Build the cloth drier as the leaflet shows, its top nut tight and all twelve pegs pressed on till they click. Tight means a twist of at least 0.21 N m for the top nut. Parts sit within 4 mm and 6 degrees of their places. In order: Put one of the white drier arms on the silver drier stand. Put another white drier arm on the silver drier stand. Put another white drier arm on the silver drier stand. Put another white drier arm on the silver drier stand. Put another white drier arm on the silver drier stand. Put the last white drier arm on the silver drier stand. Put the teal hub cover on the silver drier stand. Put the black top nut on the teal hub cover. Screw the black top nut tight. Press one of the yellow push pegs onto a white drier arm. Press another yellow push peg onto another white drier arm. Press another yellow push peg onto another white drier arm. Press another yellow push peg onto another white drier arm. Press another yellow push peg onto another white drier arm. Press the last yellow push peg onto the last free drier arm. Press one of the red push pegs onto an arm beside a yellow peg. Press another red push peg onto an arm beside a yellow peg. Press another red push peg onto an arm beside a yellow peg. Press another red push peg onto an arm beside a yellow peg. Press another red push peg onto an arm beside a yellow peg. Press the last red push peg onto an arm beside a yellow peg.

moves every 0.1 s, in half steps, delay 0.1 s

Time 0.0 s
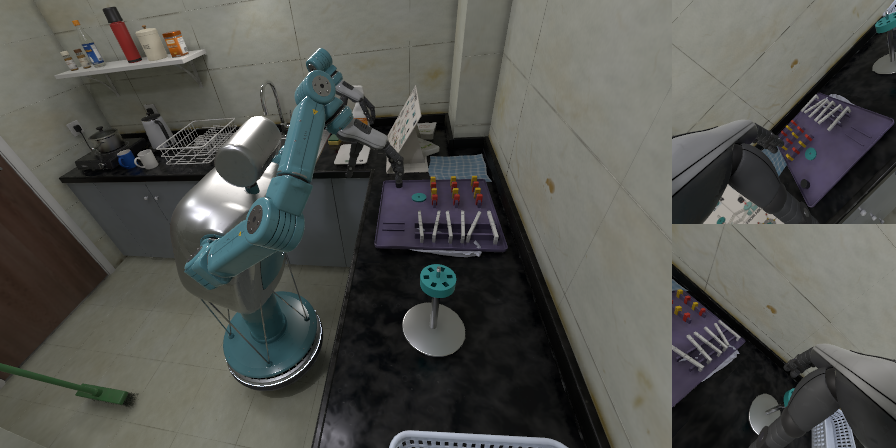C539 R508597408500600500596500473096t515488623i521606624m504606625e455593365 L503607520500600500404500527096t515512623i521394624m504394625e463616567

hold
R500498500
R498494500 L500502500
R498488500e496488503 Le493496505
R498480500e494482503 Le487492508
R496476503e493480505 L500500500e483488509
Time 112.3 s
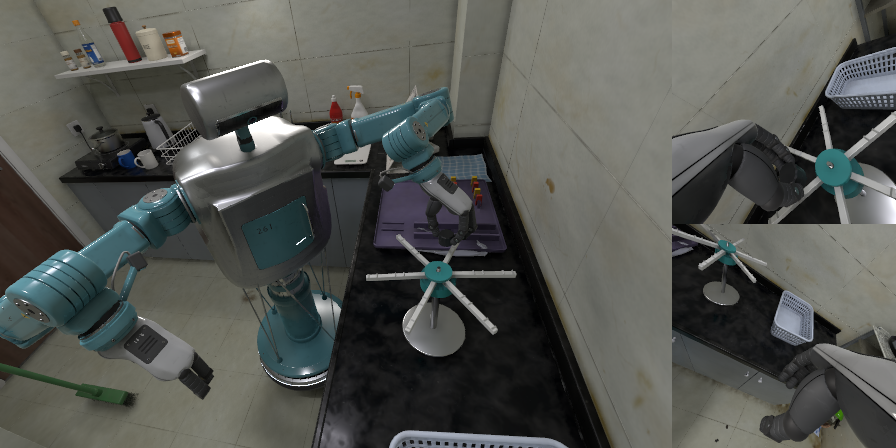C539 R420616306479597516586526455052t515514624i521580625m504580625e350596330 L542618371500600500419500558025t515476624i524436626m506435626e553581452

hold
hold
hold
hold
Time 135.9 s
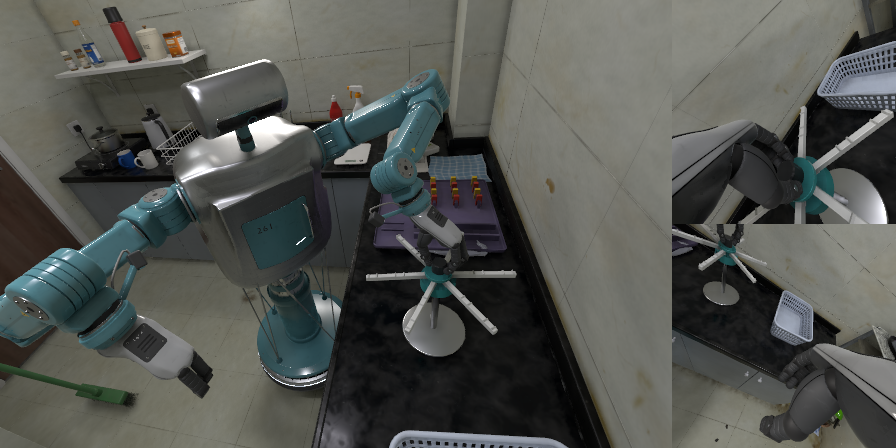C539 R421615307479597515586526456052t515514624i521580625m504580625e350596330 L536630362500600500421500561024t515473624i524433625m506433625e546568443

L501498498499586502500
L501498498500546500500
hold
hold
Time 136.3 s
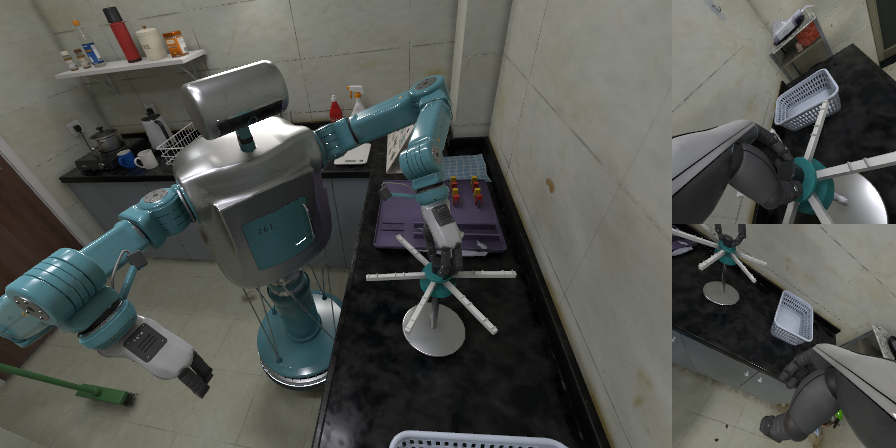C539 R421615307479597515586526455052t515514624i521580625m504580625e350597330 L536630362500600500469500595024t516473624i523433625m506434625e552575455

hold
L500498497500502500500t500494499i500502500m500502500
L498498499500498500500t500499500i500501500m500501500
L498500499500460500500t500501500i500499500m500499500e498502480
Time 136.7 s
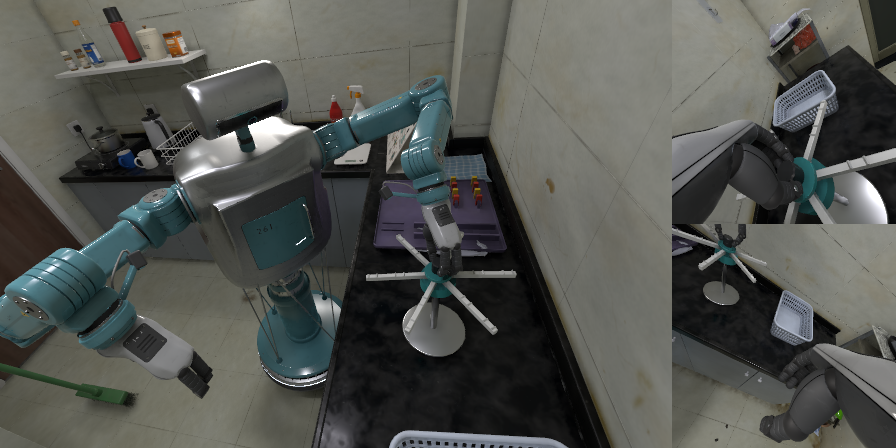C539 R421615307479597515586526455052t515514624i521580625m504580625e350597330 L536630362500600500470500596025t516474624i524433625m506434625e552575455

L498500499500418500500t500501500i500498500m500498500
L500500500500394500500t500502500i500497500m500497500
L500500500500386500500t501502500i500497500m500497500e457464412
L500502500501386498500t500504500i500496500m500495500
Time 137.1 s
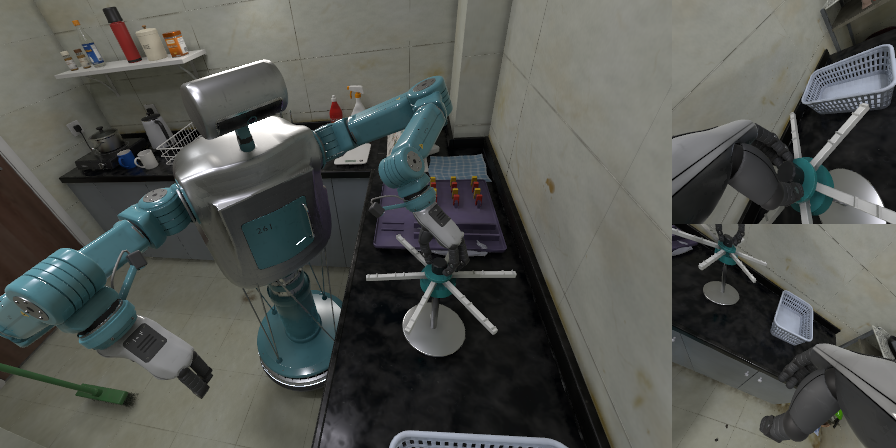C539 R421615307479597515586526456052t515514624i521580625m504580625e350597330 L536630362499600500415499553030t515476624i524430625m506430626e546571441

L500500500501386498500e439474403
L500502500501384498500
L500500500501384498500t500496500i500502500m500503500e441500417
L499502502503386500500t500494500i500505500m500506500e438504423
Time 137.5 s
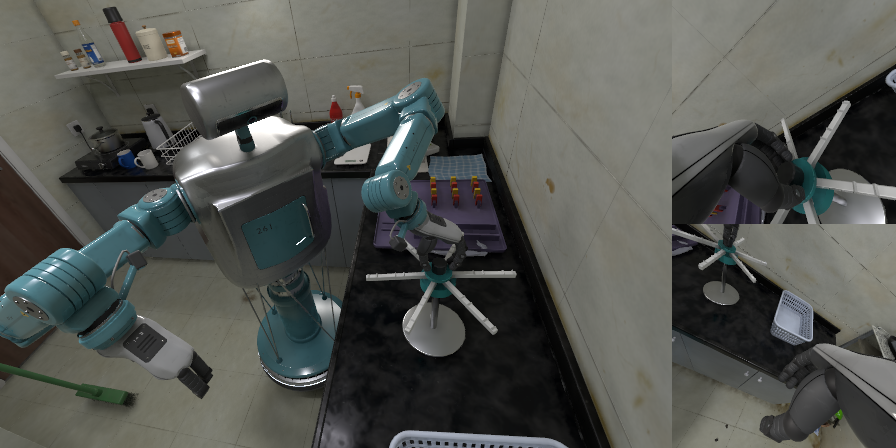C539 R421615307479597515586526455052t515514624i521580625m504580625e350597330 L536630362499600499404499471036t515478625i524428625m506427626e534568422

L499500502503392500500t500494500
L499498502501430498500t500495500i500505500m500506500
L499502502501480498500t500495500i500505500m500501500
L500502500500538500500t500497499i500502499m500502499
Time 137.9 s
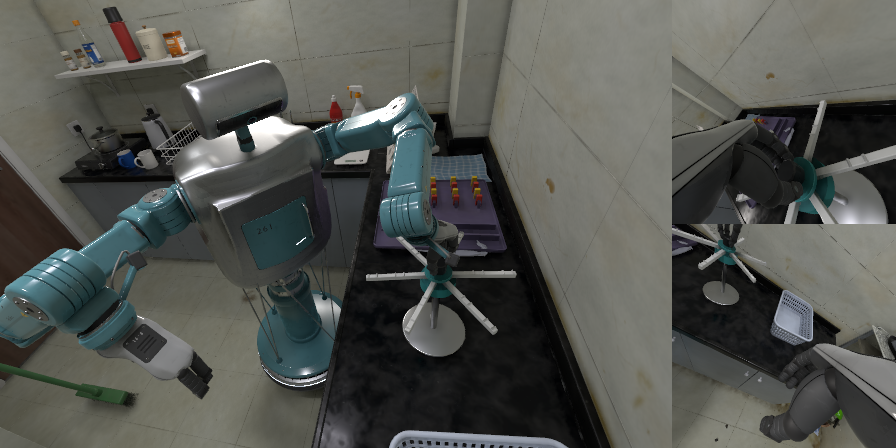C539 R421615307479597515586526456052t515514624i521580625m504580625e350596330 L536630362500600500432500427026t515474625i524433626m506433626e528571414

L500500500500586500500t501493498i499503499m500503498
L500500500500608500500t501490497i499504498m500505498
L500500500500612500500i499505499e547480573
L500500500500612500500t500490498m500505499
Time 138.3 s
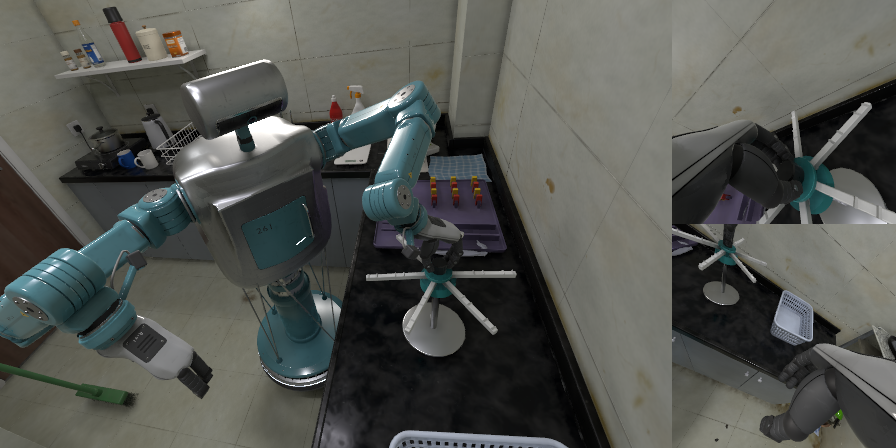C539 R421615307479597515586526456052t515514624i521580625m504580625e350597330 L536630362500600500402500481024t516472624i524433625m506433625e534567422

L501500498499610502500e553502588
L501500498499610502500
L500500500500612500500
L500500500500610500500e539532582
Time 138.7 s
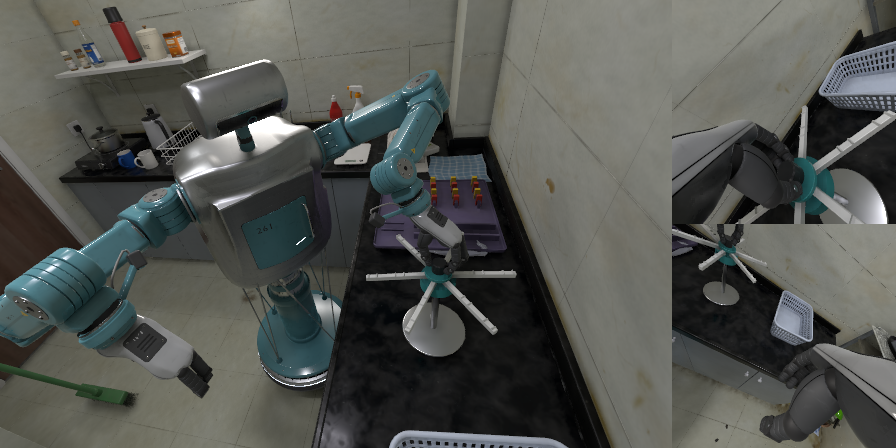C539 R421615307479597515586526456052t515514624i521580625m504580625e350597330 L536630362500600500426500568024t515473624i524433625m506433626e547570445

L500500500499604502500t501491498m500504499
L500500500499572502500t500496499i500502499m500502499
L500500497500532500500t500501500i500499500m500499500
L500500497500476500500t500501500i500499500e500506487
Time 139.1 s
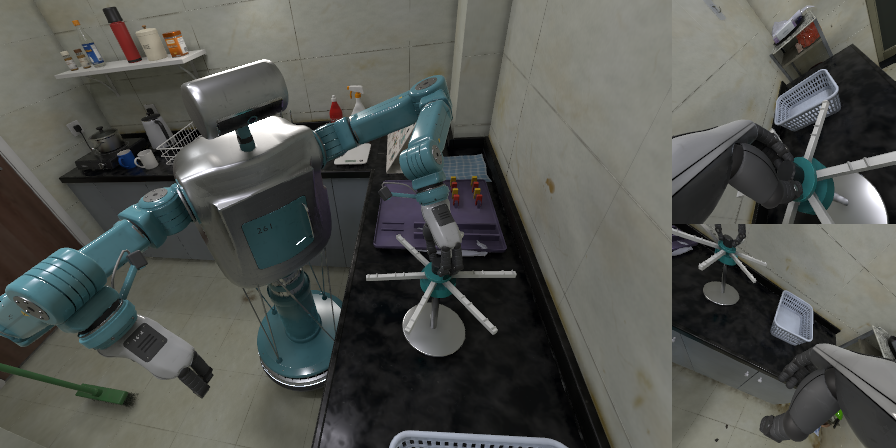C539 R421615307479597515586526456052t515514624i521580625m504580625e350596330 L536630362500600500470500595025t515473625i524433625m506433626e552575455

L498500499502424501500t500501500i500498500m500498500
L500500500500396500500t500502500i500497500m500497500
L501500498500386497500t500505500i500495500m500495500
L501500498500384497500t500505500m500495500e450470405
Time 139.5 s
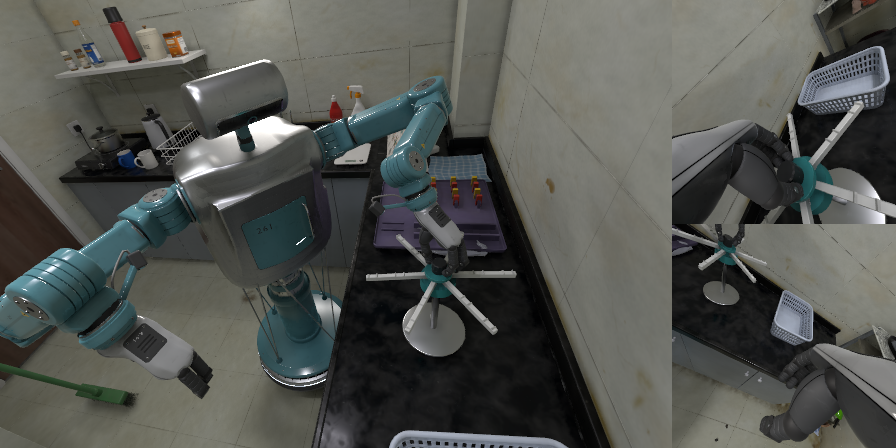C539 R421615307479597515586526455052t515514624i521580625m504580625e350596330 L536630362499600500424499565030t515476625i524431625m506430626e549573447

L500500500501384498500e440470404
L500498500501384498500
L500498500501384498500t500497500i500501500m501502500e439496416
L499502502501386498500t500493500i500505500m501506500e436496423
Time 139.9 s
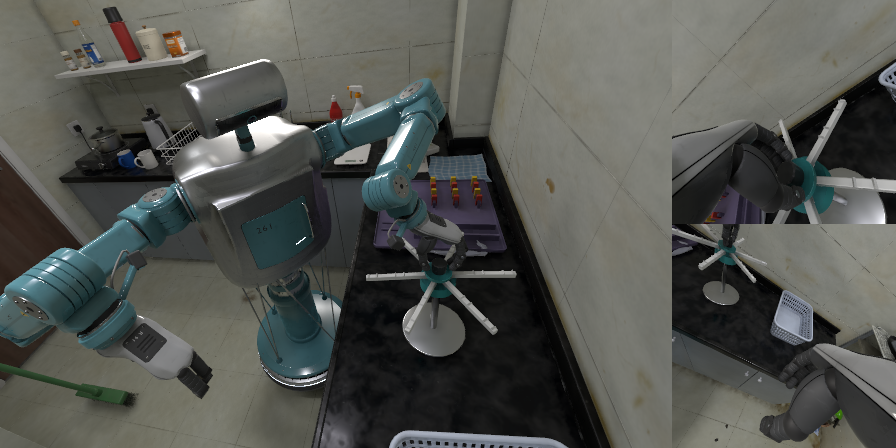C539 R420615307479597515586526455052t515514624i521580625m504580625e350596330 L536630362499600500401499486038t515480625i524427625m506426626e538568427

L500498500501388498500e439504432
L499496502501420498500t500494500i500505500m500506500
Lt500499500i500505500m500506500
L500502500501526498500t501498499i500501500m500502499
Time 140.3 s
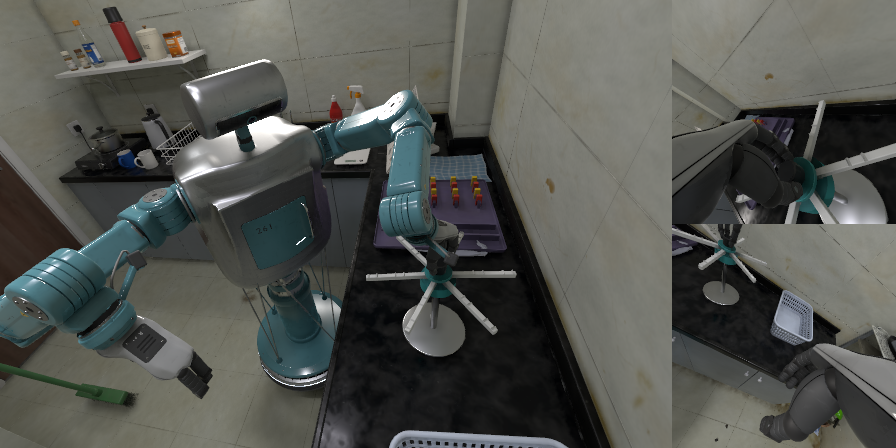C539 R421615307479597515586526456052t515514624i521580625m504580625e350596330 L536630362499600500432500427026t515474625i524432625m507433626e527570414

L500502500500578500500t501494498i500501499m500502498e523472539
L500502500500606500500t501489497i499502499m500503498
L500500500500612500500t500489497i499504498m500505498
L501500498500612500500i499505499
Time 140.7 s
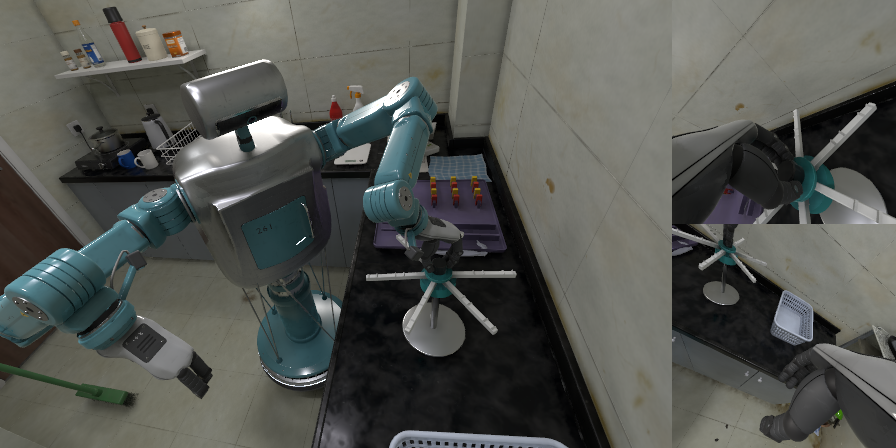C539 R420615307479597515586526456052t515514624i521580625m504580625e350596330 L535630362500600501403500477025t515473624i524432625m507433625e532565421

L501500498499610502500t500490498
L501498498499610502500
L501498498499612502500e552528592
L500500500500610500500
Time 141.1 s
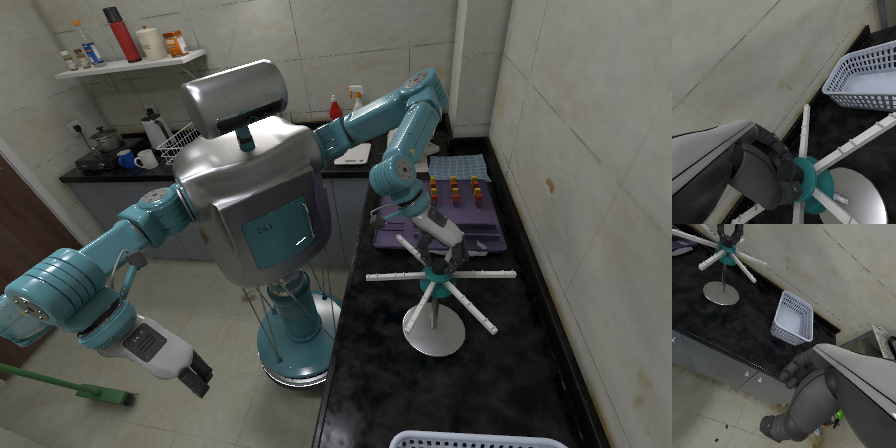C539 R421615307479597515586526456052t515514624i521580625m504580625e350596330 L536630362500600501417500556025t514473624i523433625m507433625e544566439

L498500499500608500500i500503500e534536573
L500500497499580502500t501495499i500502500m500502500
L500498497497540500500t500501500i500500499m500501500
L498500499500488500500t500501500i500499500m500499500e502508494
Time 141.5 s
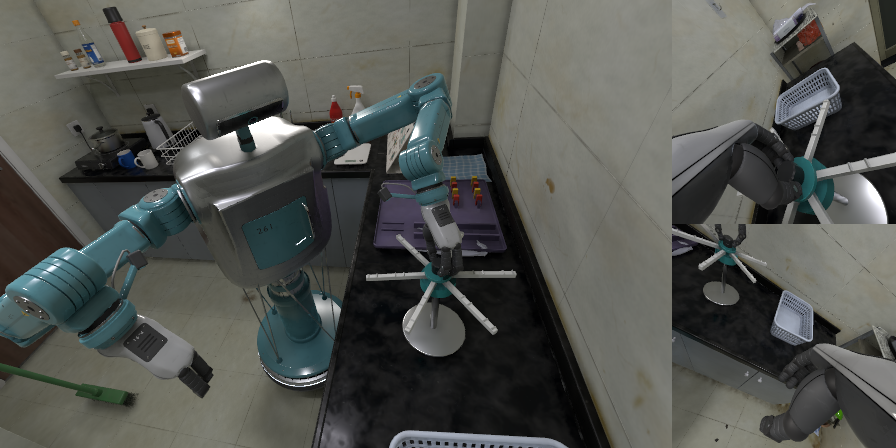C539 R421615307479597515586526455052t515514624i521580625m504580625e350597330 L536630362500600500469500595025t515474624i524433625m507433625e551573454

L498502499502436501500t500501500i500498500m500498500
L500502500502404501500t500502500i500497501m500497500
L500500500500390500500t500503500i500496500m500496500
L501498498500386497500t500504500
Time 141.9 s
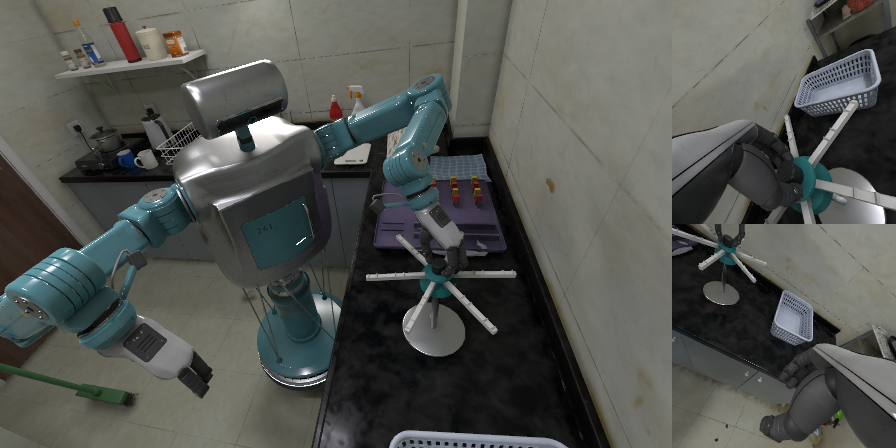C539 R421615307479597515586526455052t515514624i521580625m504580625e350597330 L535630362499600500421499562031t514476624i524430625m507430625e547570444

L501500498501386498500m500497500e443472404
L500500500501384498500t501502500i500498500
L499498502501384498500e440496412
L499502502501386498500t501494500i500504500m500505500e441504420
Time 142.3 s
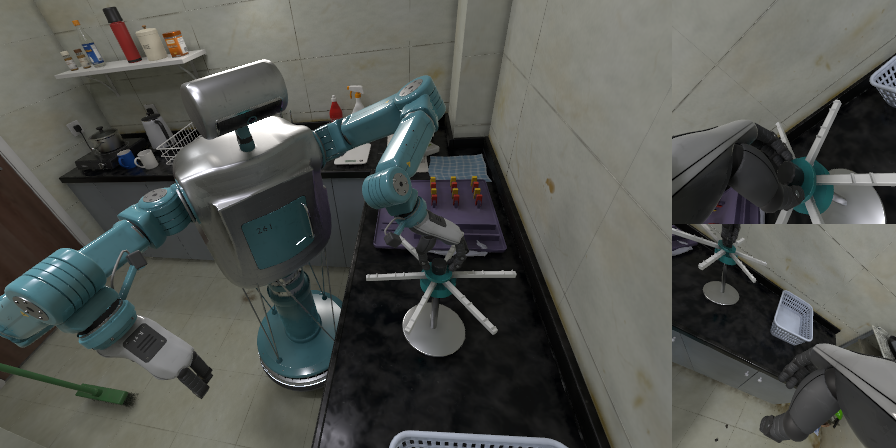C539 R420615307479597515586526455052t515514624i521580625m504580625e350596330 L536630362499600499400499492036t515479624i524428625m507427625e539567429

L500500500501386498500e440508427
L500500500501408498500m500506500
L500500500501454498500t500496500i500504500m500506500
L499502502501508498500t500501500i500504500m500501500
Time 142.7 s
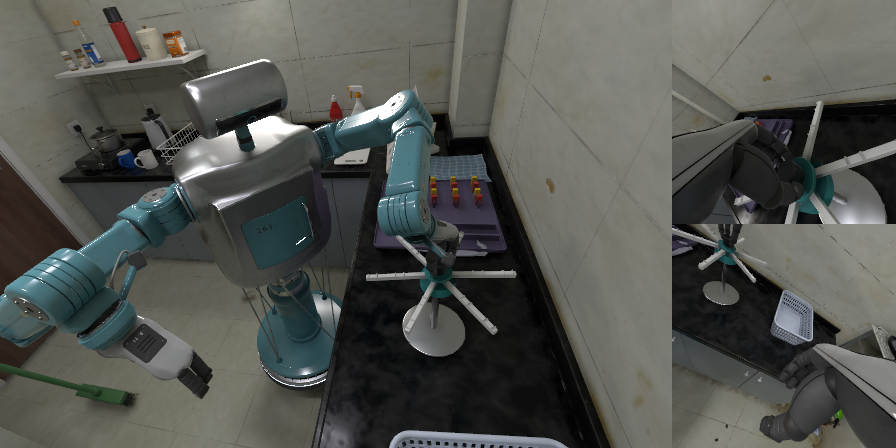C539 R420615307479597515586526456052t515514624i521580625m504580625e350596330 L536630362500600500431500428027t515474625i524432625m507431626e528569414

L499500502500564500500i500504500e518474532
L500500500500600500500t500496499i500501500m500503499
L500500500500612500500t500491498i499503499m500505498
L500500500500612500500t500488498i499504499m499507498
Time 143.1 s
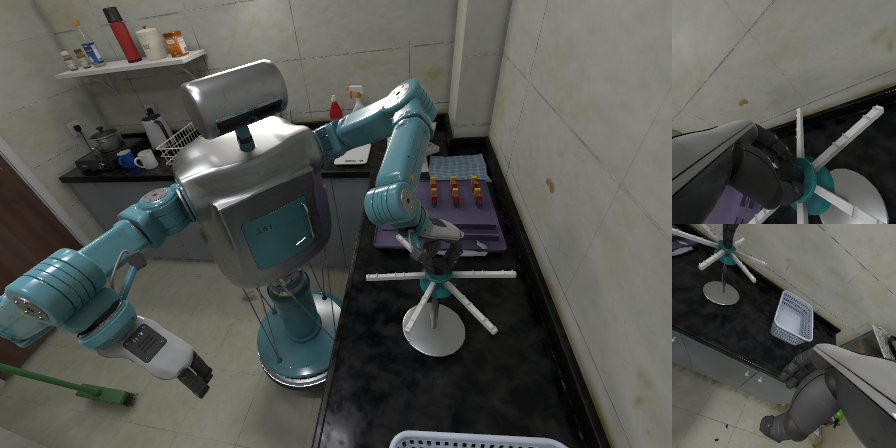C539 R421615307479597515586526456052t515514624i521580625m504580625e350596330 L536630362500600500404500470026t516474624i524433626m507433626e531566420

L500498500500610500500
L500498500500610500500t500489498i500505499
L500500500500612503500m500506498e554524593
L500500500500610503500
